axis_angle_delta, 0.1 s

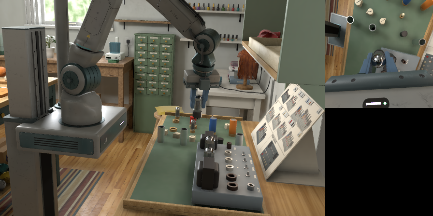R 480 4 193, -8 24 -97, 94 35 1, 28. Base. Camera 545 -1118 496, -16 95 -28, 98 17 4

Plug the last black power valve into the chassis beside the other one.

position: 2.7 -5.3 -0.3; rotation: 0.01 0.00 1.00 9.4; gripper: 0.0
base: 0.0 0.0 0.0
